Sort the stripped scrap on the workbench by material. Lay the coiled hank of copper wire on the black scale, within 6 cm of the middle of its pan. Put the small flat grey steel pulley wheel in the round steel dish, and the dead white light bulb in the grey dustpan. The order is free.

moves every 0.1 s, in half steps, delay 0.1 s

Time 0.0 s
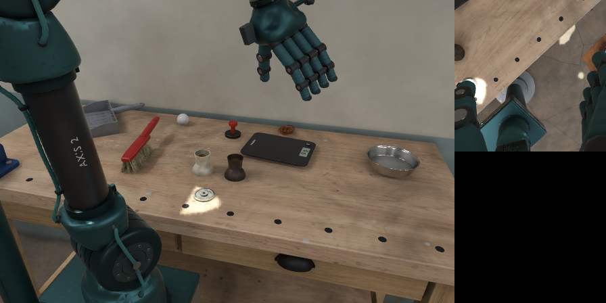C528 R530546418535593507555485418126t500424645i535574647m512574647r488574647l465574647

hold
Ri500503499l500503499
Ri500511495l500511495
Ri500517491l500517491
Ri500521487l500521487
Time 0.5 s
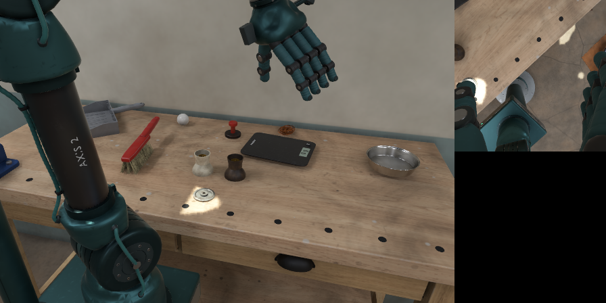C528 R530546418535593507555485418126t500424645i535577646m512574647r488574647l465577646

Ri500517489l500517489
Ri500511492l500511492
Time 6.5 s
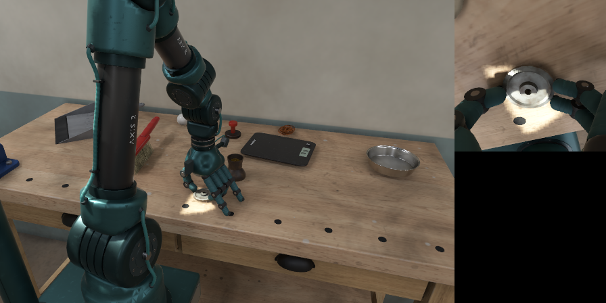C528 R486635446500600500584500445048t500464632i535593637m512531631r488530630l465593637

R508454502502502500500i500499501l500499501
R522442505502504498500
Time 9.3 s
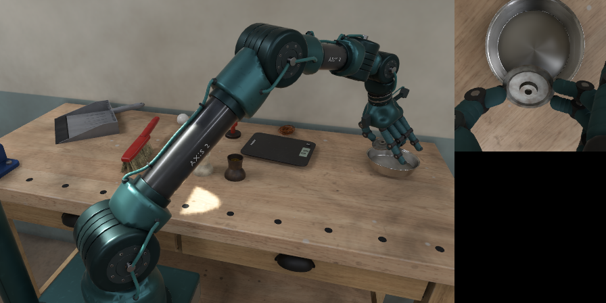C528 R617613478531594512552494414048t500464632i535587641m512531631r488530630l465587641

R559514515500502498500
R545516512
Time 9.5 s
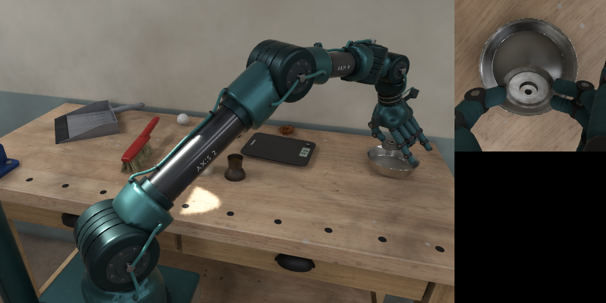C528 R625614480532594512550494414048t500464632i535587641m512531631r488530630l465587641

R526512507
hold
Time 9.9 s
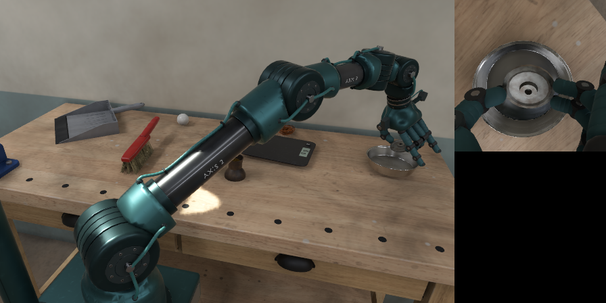C528 R631616481532594512550493414048t500464632i535587641m512531631r488530630l465587641

hold
R494516500
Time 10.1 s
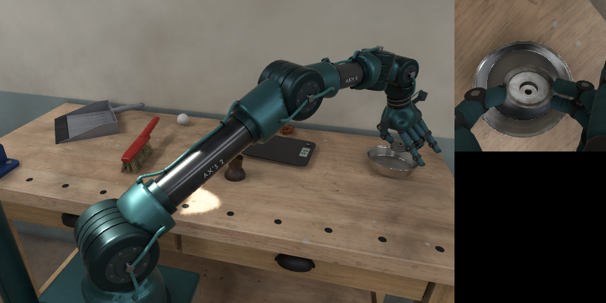C528 R631616481532594512550493414048t500464632i535587641m512531631r488530630l465587641

R490534497
R490544497
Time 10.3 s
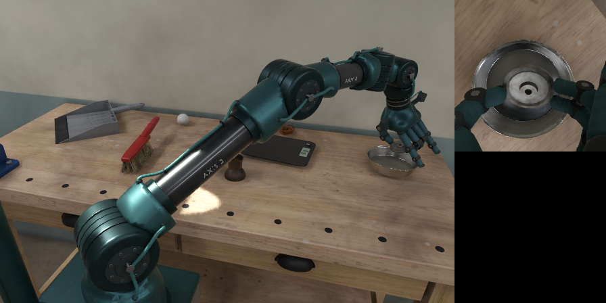C528 R630618481532594512550493414048t500464632i535587641m512531631r488530630l465587641

R496542498
R500538498
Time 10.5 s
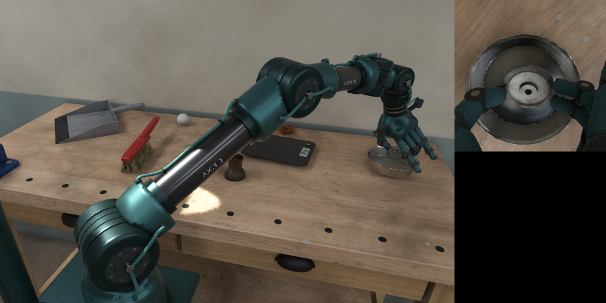C528 R629622481533594512550493414048t500464632i535587641m512531631r488530630l465587641

R500534498
R500526500
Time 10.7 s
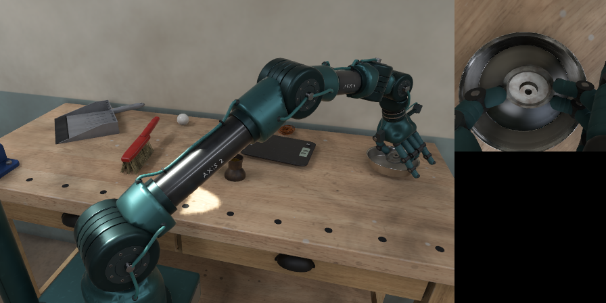C528 R629626481533594512550493414048t500464632i535587641m512531631r488530630l465587641

R500518500
R500510500
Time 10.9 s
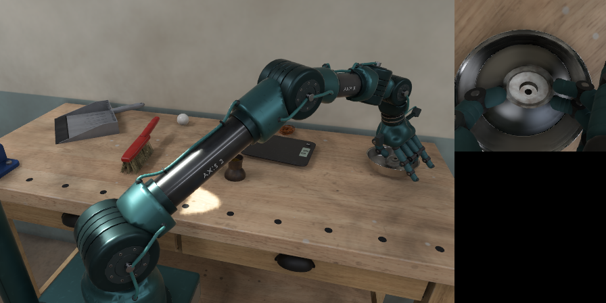C528 R629629481533594512550493414048t500464632i535587641m512531631r488530630l465588641

hold
hold
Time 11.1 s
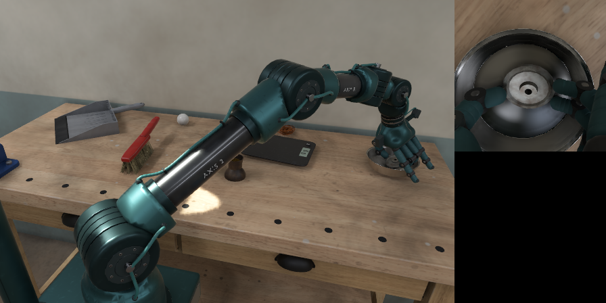C528 R629629481533594511550493414048t500464632i535587641m512531631r488530630l465589640

R500502502
hold
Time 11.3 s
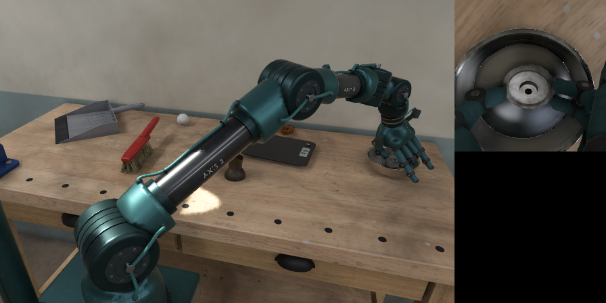C528 R629629481533594511550493414048t500464632i535587641m512531631r488530630l465589640

Rt500502499i500502499m500498500l500501500
Rt500499500i500501500m500499500r500499500
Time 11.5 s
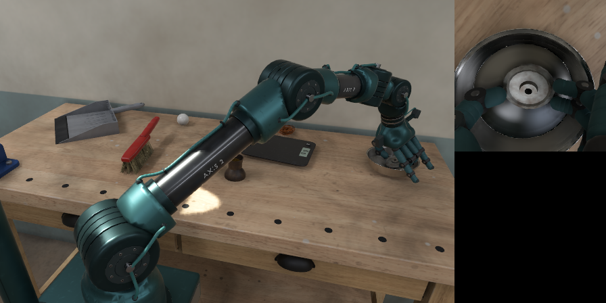C528 R629629481532594511550493414048t500464632i535587641m512531631r488530630l465589640

Rt500499501m500501501r500501500
Rt500499502m500501502
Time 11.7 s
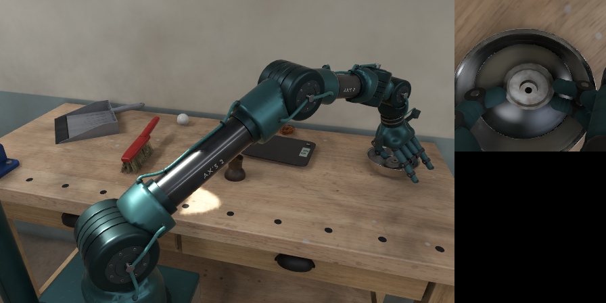C528 R629630481532594511550493414048t500464632i535587641m512531631r488530631l465589640

Rt500498503i500504497m500503503r500504503l500503498
Rt500500501i500506496r500505504l500508494
Rt500500499i500512492m500502501l500510492
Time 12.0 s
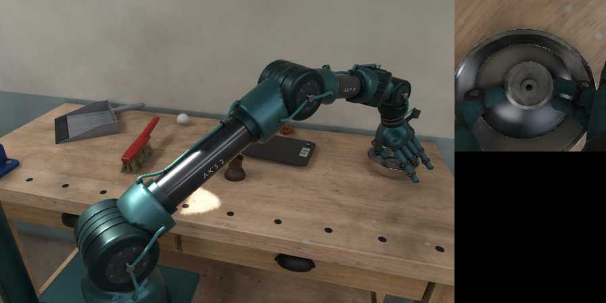C528 R629630481532594512550493414051t500463633i535587642m512533633r488531631l465590640

Ri500509493m500501501l500509493
Rl500507494
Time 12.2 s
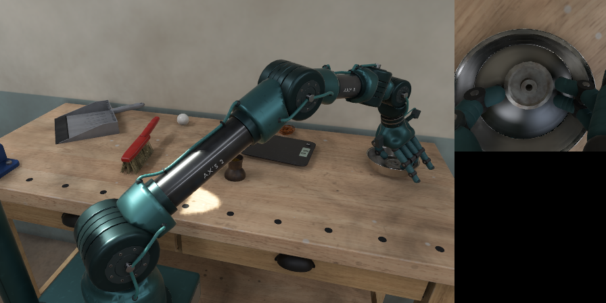C528 R629630481532594512550493414053t500462633i535591639m512534634r488535634l465595635

Ri500504497
hold
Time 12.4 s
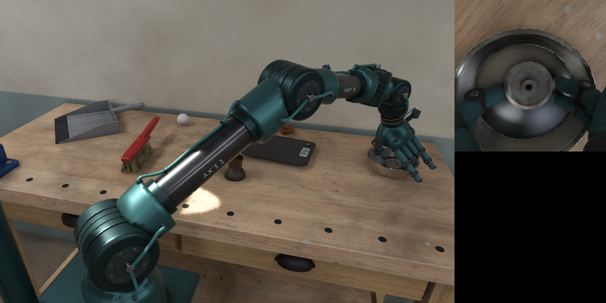C528 R629630481533594512550493414054t500463633i535593637m512535635r488535634l465601631

Ri500505496l500503497
Ri500504496
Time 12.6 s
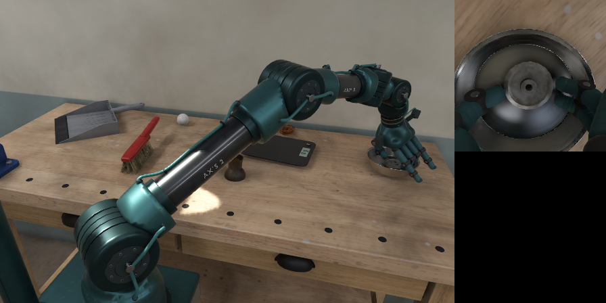C528 R629630481533594512550493414054t500463633i535595636m512535635r488535634l465599632

R500496500i500504497
R500474500i500507494
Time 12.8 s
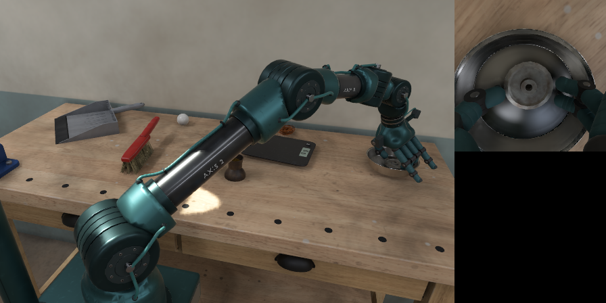C528 R629630481533594512550493414054t500463632i535596635m512535635r488535634l465599632

R498446502t500498502i500508493m500502502r500502502
R487422509502498496500t500495507i500504496m500505506r500504506
